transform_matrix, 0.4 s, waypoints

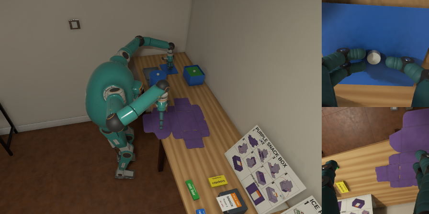R 301 -377 303, 0 0 -100, 0 100 0, 126, tips 0 -75 146, 12 74 147, -12 74 147. L 451 573 16, 0 0 -100, -21 98 0, 29, tips 0 24 130, 12 -22 131, -12 -22 131. Base. Camera 202 -1259 1241, 8 72 -69, 100 -6 5
right matrix: -1.000 0.002 0.004 0.301 0.002 1.000 0.001 -0.377 -0.004 0.001 -1.000 0.303; gripper: 0.126; thumb: 0.000 -0.075 0.146; index: 0.012 0.074 0.147; middle: -0.012 0.074 0.147
left matrix: -0.978 -0.211 -0.001 0.451 -0.211 0.978 -0.003 0.573 0.002 -0.002 -1.000 0.016; gripper: 0.029; thumb: 0.000 0.024 0.130; index: 0.012 -0.022 0.131; middle: -0.012 -0.022 0.131
base: 0.000 0.000 0.000

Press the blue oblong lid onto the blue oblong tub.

right matrix: -1.000 0.002 0.003 0.300 0.002 1.000 0.001 -0.378 -0.003 0.001 -1.000 0.302
left matrix: -0.977 -0.211 0.000 0.451 -0.211 0.977 -0.001 0.573 0.000 -0.001 -1.000 0.008; gripper: 0.017; thumb: 0.000 0.019 0.130; index: 0.012 -0.014 0.131; middle: -0.012 -0.014 0.131
